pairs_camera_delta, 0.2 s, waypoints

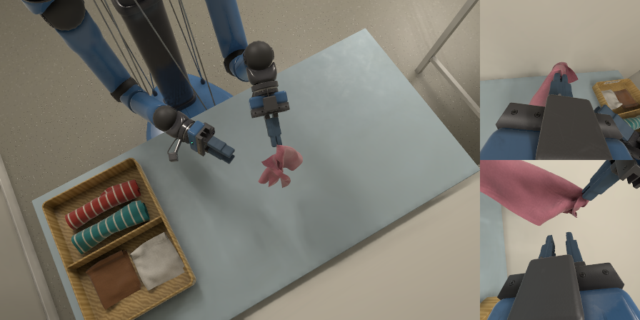R -32 -14 1028, 84 49 -25, 2 -48 -88, 25. L 94 -47 949, 21 98 6, -98 21 -2, 2. Base. Camera 1318, -4 -31 -95

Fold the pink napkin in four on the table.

R: position x=+13 y=-2 z=-13 rotation rx=-6.8 ry=-0.8 rz=+1.7 | L: position x=-1 y=+1 z=-1 rotation rx=+0.0 ry=+0.1 rz=+0.4 grip=-2 | base forward=+0 left=+0 turn_left=+0.0
